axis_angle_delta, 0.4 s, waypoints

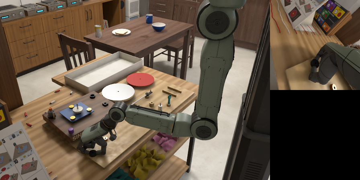R 519 79 10, 0 0 -100, 97 25 0, 15, tips 23 32 128, 23 79 130, 8 53 84, -13 49 74. Base. Camera 56 831 869, 28 -81 -52, -94 -33 0

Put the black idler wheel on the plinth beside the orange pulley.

position: 3.2 -1.4 3.9; rotation: -0.04 -0.06 1.00 1.4; gripper: 0.0; thumb: 0.1 0.5 -0.1; index: 0.1 -0.6 -0.2; middle: 0.1 0.0 -0.5; ring: 0.0 0.1 -0.4
base: 0.0 0.0 0.0
